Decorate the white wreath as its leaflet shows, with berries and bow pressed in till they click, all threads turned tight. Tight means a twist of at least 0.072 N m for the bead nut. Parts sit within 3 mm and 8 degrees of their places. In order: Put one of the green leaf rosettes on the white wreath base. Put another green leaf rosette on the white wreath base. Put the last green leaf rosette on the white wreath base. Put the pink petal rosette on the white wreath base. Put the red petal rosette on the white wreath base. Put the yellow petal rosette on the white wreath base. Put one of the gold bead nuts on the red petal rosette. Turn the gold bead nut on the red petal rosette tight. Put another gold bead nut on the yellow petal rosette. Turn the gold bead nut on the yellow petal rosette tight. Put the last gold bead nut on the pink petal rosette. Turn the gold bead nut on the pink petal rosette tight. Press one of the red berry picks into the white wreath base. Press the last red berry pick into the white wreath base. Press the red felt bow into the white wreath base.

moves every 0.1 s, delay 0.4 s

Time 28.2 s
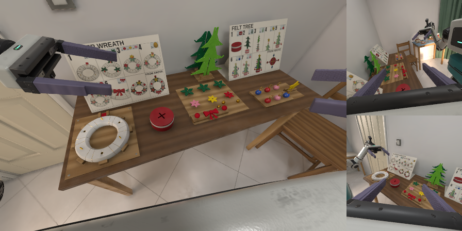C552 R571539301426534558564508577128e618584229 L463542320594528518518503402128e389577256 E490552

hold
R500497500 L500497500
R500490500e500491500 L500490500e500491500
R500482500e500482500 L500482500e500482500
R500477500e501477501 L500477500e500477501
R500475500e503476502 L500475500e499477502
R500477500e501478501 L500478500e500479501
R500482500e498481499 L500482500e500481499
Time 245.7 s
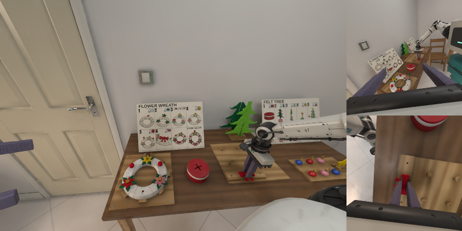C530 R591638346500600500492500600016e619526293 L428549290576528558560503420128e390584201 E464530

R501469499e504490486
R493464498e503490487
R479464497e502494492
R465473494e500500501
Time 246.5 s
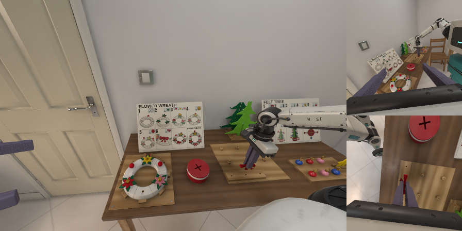C530 R583619345500600500492500600007e621522287 L428549290576528558560503420128e390584201 E464530

R447501491
R447501491
R447500491
R447500491
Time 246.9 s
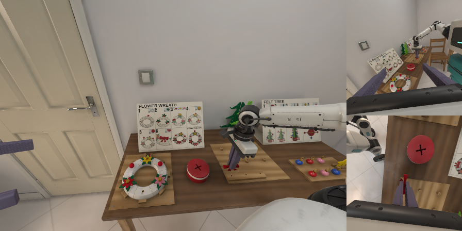C530 R563618341501600500492500600007e619527295 L428549290576528558560503420128e390584201 E464530

R447501491
R447501492e458532531
R448500492
R448500491
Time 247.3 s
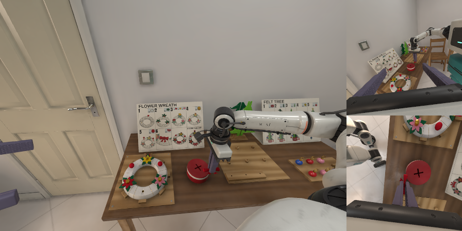C530 R539619337500600500492500600007e611542309 L428549290576528558560503420128e390584201 E464530

R447501490
R447501491
R447500491
R447500491500501501500e447505510
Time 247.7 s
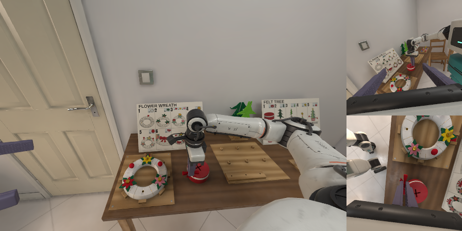C530 R516619334500600500492500600007e592557323 L428549290576528558560503420128e390584201 E464530

R447500491e448498508
R449502491e450498504
R452505492
R463512494
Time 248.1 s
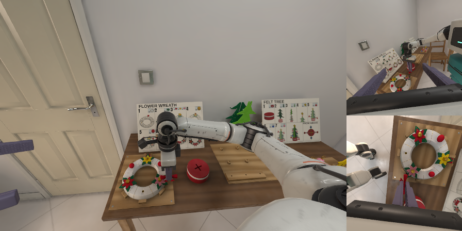C530 R492619329501600499493501600007e568566331 L428549290576528558560503420128e390584201 E464530

R478522496
R491525498
R497520500
R500513500
